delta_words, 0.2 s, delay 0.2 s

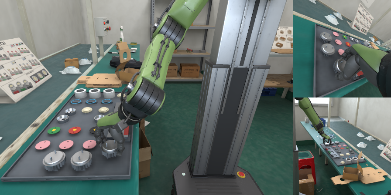R -101 351 396, -4 100 2, -82 -4 57, 49, tips 15 14 124, 24 78 126, 6 79 126, -10 40 65. Base. Camera 1150, 1 43 90, 100 -1 0

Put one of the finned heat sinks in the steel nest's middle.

R right 14 up 68 near 23 tipaway 1 ccw 16 tipleft 2 close 17t502533492i499483497m499482495r500500496 B500500500
